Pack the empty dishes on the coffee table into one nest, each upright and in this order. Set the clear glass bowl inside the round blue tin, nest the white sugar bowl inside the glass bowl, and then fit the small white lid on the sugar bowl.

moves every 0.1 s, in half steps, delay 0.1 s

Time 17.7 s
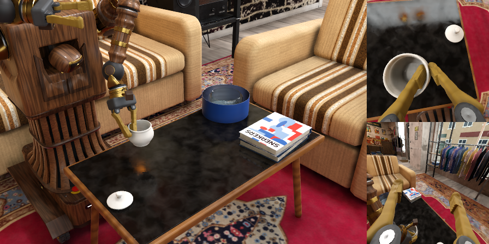C530 R435558497600507499498514401100e304551487 L456656508526585454432482429004e455547577

L597484595500480500500
L600496599502480498500
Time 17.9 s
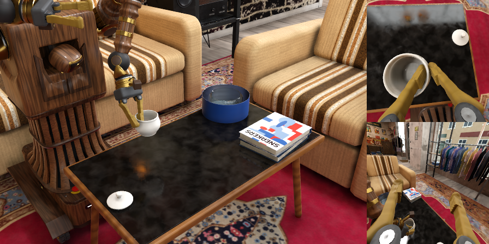C530 R435558497600507499498514401100e304551487 L463653515528585455436482426004e460544583

L602500598502480498500
L602502598502480498500
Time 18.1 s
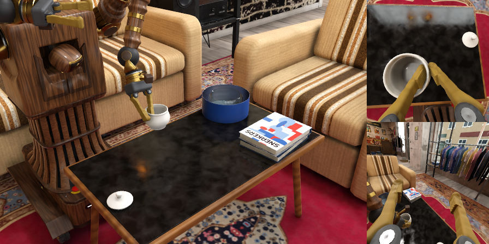C530 R435558497600507499498514401100e304551487 L472652522531585456440482422004e465544591

L602500598502480500500e534494570
L600500601502480500500e524492567
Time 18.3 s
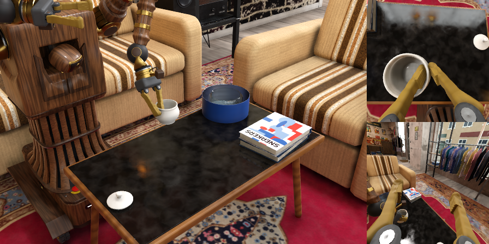C530 R435558497600507499498514401100e304551487 L480652530533585458444482419004e470544598

L600500599502480500500e518492565
L600500599502480498500e513494559
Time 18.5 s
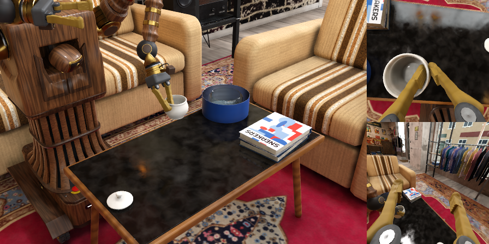C530 R435558497600507499498514401100e304551487 L489652538535585460449482416004e473544606

L602500598500480498500e509494554
L602500598500480498500e503492546
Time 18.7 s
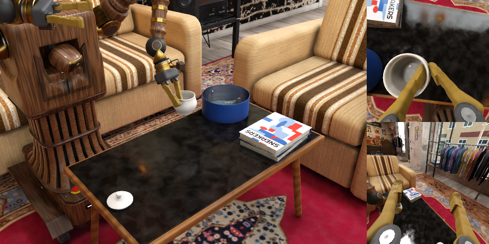C530 R435558497600507499498515401100e304551487 L497651546537585462453482413004e475544613

L600500599500480500500e498492538
L600500599502478500500e496492528
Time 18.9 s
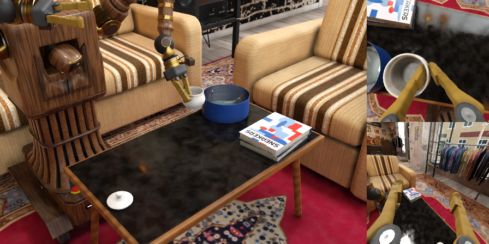C530 R435558497600507499498514401100e304551487 L505651553539585464458481411004e476544620

L600498599502478498500e493492516
L600498599502480498500
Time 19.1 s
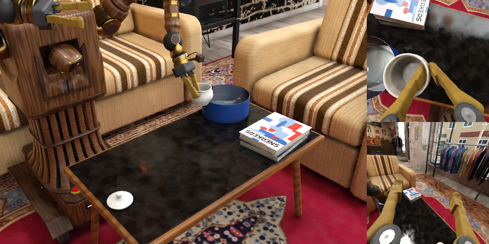C530 R435558497600507499498514401100e304551487 L514651561541585466464481409004e477544625

L600498597502480498500
L595498595502482500500
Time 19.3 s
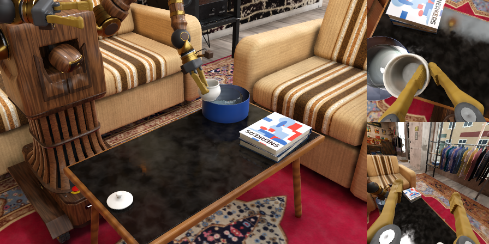C530 R435558497600507499498514401100e304551487 L522651569543585469468481407004e476544628

L581498580502484500500
L560498563502488498500
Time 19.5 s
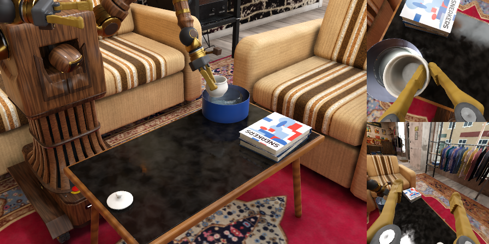C530 R435558497600507499498514401100e304551487 L530651576544585471473481405004e476544629

L534498538502492498500
L515500521
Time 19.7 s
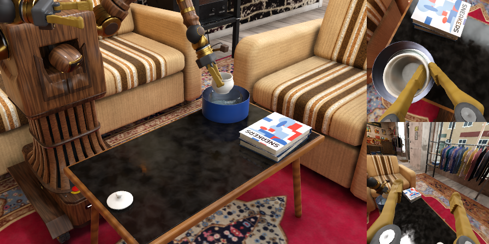C530 R435558497600507499498514401100e304551487 L535650581545585473476482405004e476544629

hold
hold
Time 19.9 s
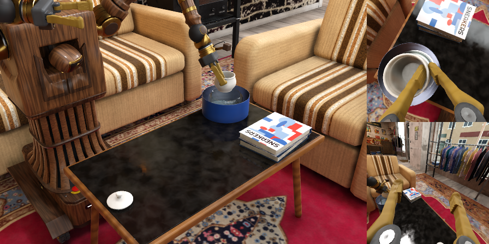C530 R435558497600507499498514401100e304551487 L537650582546585473477482404004e476544629

hold
hold
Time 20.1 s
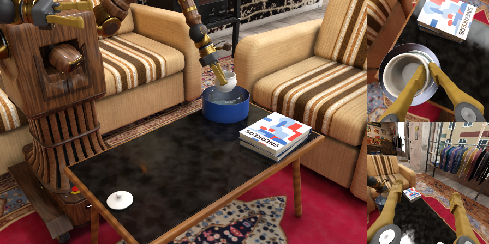C530 R435558497600507499498514401100e304551487 L537650582546585473477482404004e476544629

hold
hold
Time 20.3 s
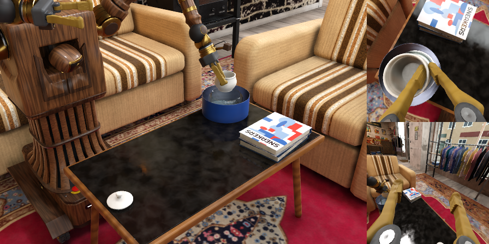C530 R435558497600507499498514401100e304551487 L537650582546585473477482404004e476544629

L494504504
hold
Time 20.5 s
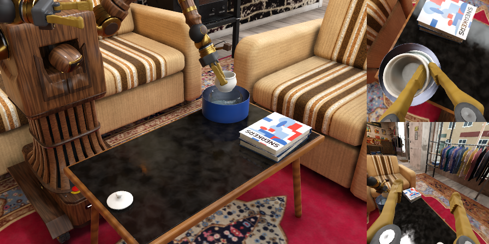C530 R435558497600507499498514401100e304551487 L537650582546585473477482404004e476544629

hold
hold
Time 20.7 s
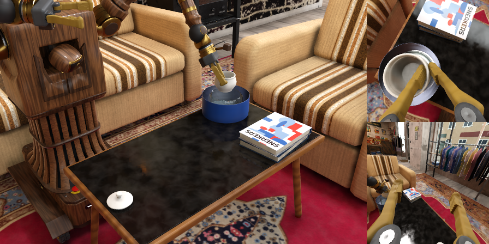C530 R435558497600507499498514401100e304551487 L536650582546585473477482404004e476544629

L503514512494498498500
L509532516488498497500
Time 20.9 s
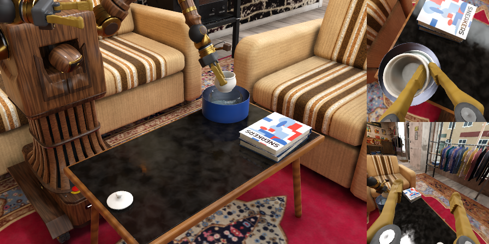C530 R435558497600507499498514401100e304551487 L536650582546585473477482404004e477545630

L511558519488498497500
L511576515490498497500
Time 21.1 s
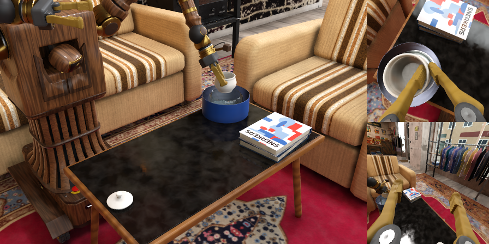C530 R435558497600507499498514401100e304551487 L537653583547583471478479405004e481551639

L509582514
R498502502 L507582516
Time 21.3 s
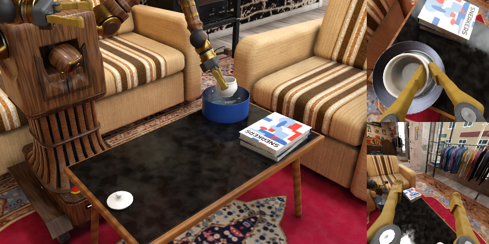C530 R435558497600507499498515401100e304551487 L538659584547582469478477405004e485559644

L507572516
L503562514
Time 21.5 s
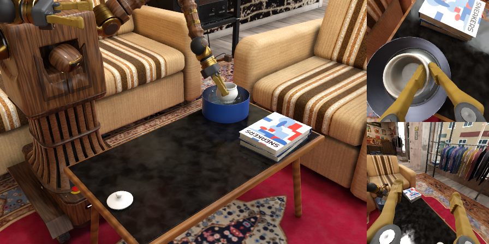C530 R435558497600507499498514401100e304551487 L539666585548582468478476405004e488566647

L501550510
L498542506e517526477
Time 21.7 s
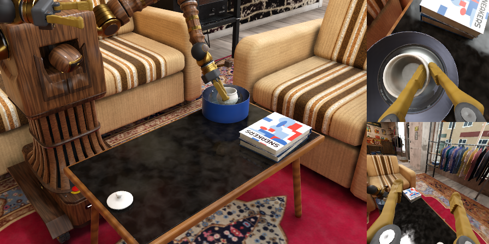C530 R435558497600507499498514401100e304551487 L540671586548582468478476405004e489571648

L498526504e513512473
L498514504e508498469
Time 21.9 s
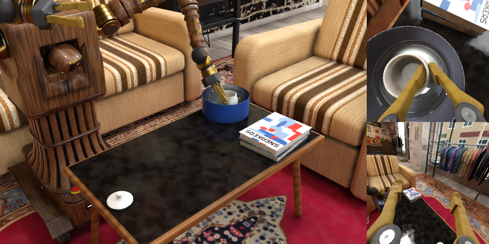C530 R435558497600507499498514401100e304551487 L540675586548582468478476405004e490574649

Le504490472
hold
